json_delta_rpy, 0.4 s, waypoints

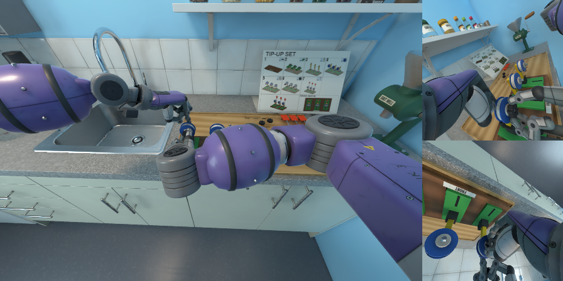R 497 94 122, 100 0 3, 2 43 -90, 20, tips 16 28 124, 24 63 125, 6 64 125, -10 40 64. L 544 97 144, 15 -33 -93, -60 72 -35, 0, tips 21 -44 80, 17 -50 125, 6 -44 74, -10 -40 66. Base. Head 2 44. Camera 161 4 425, 72 3 -69, 4 -100 0

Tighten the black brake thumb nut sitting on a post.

{"right": {"position": {"x": 0.8, "y": -0.1, "z": -0.8}, "rotation": {"roll": 45.7, "pitch": -0.5, "yaw": 0.6}, "grip": 0.05, "thumb": {"thumb_x": -1.0, "thumb_y": 6.5, "thumb_z": -1.4}, "index": {"index_x": -0.4, "index_y": -2.6, "index_z": -0.9}, "middle": {"middle_x": 0.0, "middle_y": -3.7, "middle_z": -0.7}, "ring": {"ring_x": 0.0, "ring_y": 0.0, "ring_z": -4.0}}, "left": {"position": {"x": -0.3, "y": -0.2, "z": -8.0}, "rotation": {"roll": 0.9, "pitch": 0.7, "yaw": -0.1}, "thumb": {"thumb_x": 0.4, "thumb_y": -0.2, "thumb_z": 0.3}, "index": {"index_x": -1.3, "index_y": -3.6, "index_z": 0.5}, "middle": {"middle_x": -0.3, "middle_y": 0.0, "middle_z": 0.5}, "ring": {"ring_x": 0.3, "ring_y": -0.2, "ring_z": -0.3}}, "base": {"forward": 0.4, "left": 0.0, "turn_left": 0.0}, "head": {"pan": -0.2, "tilt": -0.1}}
